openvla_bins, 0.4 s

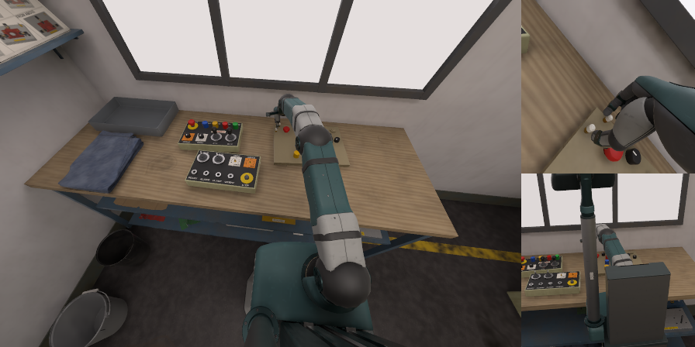R 94 -290 1007, 0 57 82, -9 -82 56, 18, tips 15 24 124, 15 70 126, 6 43 74. Base. Camera 747, 0 -57 -82

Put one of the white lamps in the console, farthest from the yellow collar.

128 141 147 128 128 128 23 128 129 128 128 125 128 128 128 128 128 128 128
